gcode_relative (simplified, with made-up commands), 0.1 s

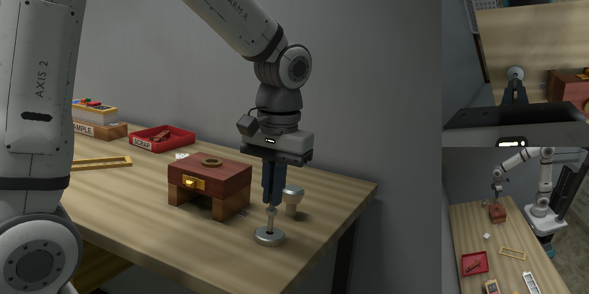R 415 -159 84, 1 0 -100, 0 100 0, 6. Camera -210 -453 393, 80 51 -31, 55 -83 4

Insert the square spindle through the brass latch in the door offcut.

G91 G1 X2.2 Y7.4 Z17.5 A0.0 B0.0 C0.0 S0.3
